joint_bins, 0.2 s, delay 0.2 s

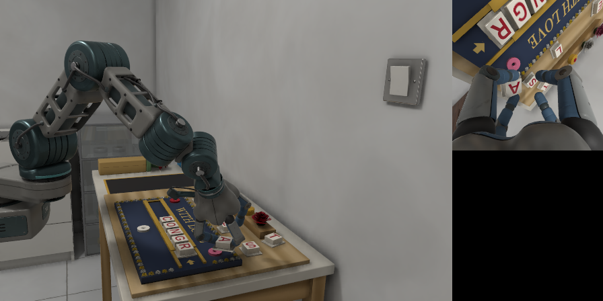R joints 39 14 40 95 -48 40 -29, 585 -287 97, 40 41 -82, 88 6 46, 50, tips 0 -35 157, 34 0 157, 0 34 157, -38 0 158. Torso joints 562. Camera 271 -1071 484, 35 91 -22, 93 -36 3

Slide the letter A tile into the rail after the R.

135 122 136 117 115 155 100 79 128 128 128 128 128 128 128 128 128 128 128 128 128
